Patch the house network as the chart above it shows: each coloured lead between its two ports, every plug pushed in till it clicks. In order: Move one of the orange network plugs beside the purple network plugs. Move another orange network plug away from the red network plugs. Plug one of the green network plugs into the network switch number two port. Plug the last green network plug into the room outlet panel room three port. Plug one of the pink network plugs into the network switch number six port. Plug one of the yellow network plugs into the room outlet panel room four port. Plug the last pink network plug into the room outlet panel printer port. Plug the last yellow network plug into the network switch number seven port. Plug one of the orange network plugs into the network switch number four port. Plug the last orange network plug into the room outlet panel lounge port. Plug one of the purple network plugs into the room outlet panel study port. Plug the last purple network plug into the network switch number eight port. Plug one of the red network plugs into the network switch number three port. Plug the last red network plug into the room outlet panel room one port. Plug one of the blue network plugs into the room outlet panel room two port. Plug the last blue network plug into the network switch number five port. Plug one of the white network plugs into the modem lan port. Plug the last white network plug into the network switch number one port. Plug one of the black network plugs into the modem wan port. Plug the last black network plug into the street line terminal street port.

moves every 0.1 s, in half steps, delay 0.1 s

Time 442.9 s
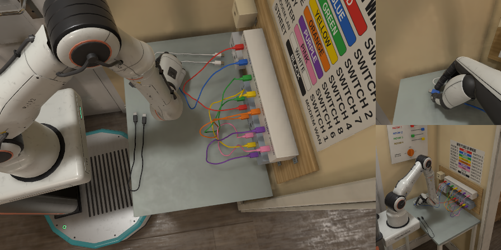C571 R460723388454577544548480585002t521550677i522584678m509562606r486557594l470556585e453583320

Rt500499500i499500500
R500498500499500503500
R502500504496500505500i500501500
R502502504489500506500
R502502504486500508500
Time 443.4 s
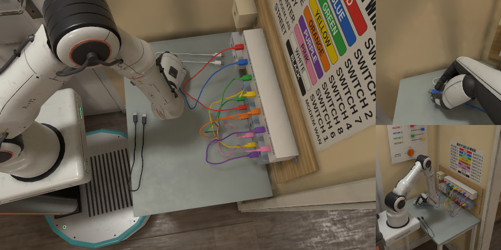C571 R461723388452577542549483586003t521549677i522584678m509562606r486557594l470556585e453583320

R502502504486500508500
R501502502486500508500t499499500
R500502500491500505500
Rt499498500
hold
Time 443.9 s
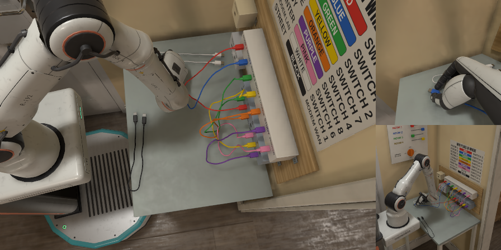C571 R461724388447578534550496587003t522550677i522584678m509562606r486557594l470556585e450581322

R497500499t499499500i500499500
Rt499504499i500495499m500499499r500500499l500500499
Rt500508498i501491497m500499495r500500496l500500496
Rt500509498l501500496
Rm500500495r500500496l501501496
Rm500500495r500500496l501501496
Rr500500496
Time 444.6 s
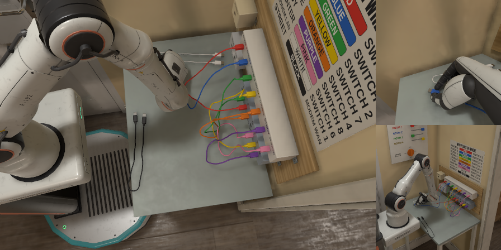C571 R461724388447578534550496587000t522550676i523582678m509562601r486557590l470556581e450581322

Rm500500496r500501496l501501497
Rm500500496r500501496l500501497
Rt500507498i501494498
Rt500503499i501498499m500499500r500499500l500499500
R500500500500500500500t500499500i500501500m500500503r500499502l500499502
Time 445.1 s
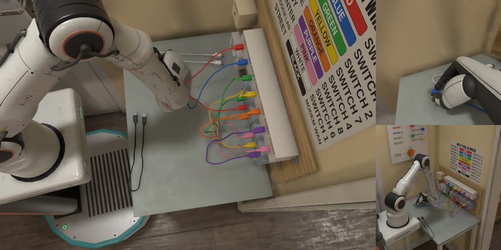C571 R461724388447578534550496587000t522550676i523582678m509562594r486558584l470558575e450581322

R500502500496504502500
R500502500491510505500
R497502499494510506500r500500501
hold
R497500499500500500500
